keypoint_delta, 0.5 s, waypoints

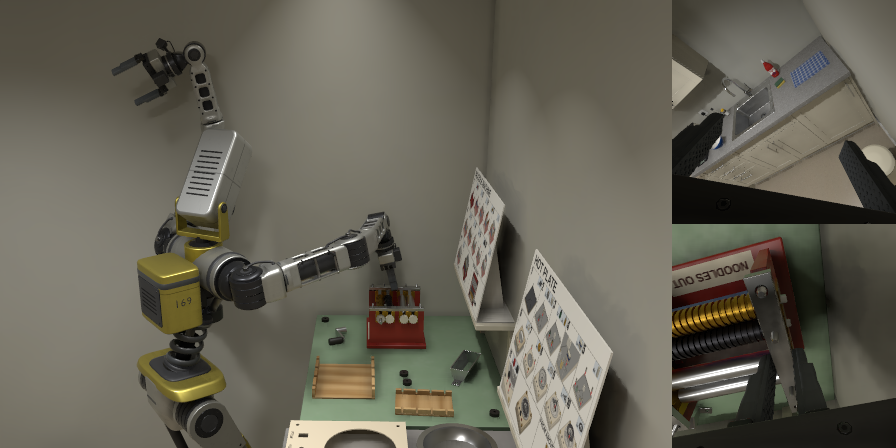R 171 808 2017, 24 97 -1, 5 0 100, 17. L -582 182 1952, -90 42 -10, 28 75 60, 110. Base. Camera 1806, 0 29 96, 100 1 0

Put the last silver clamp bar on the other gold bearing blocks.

R500504500501501518499501483 L500500500
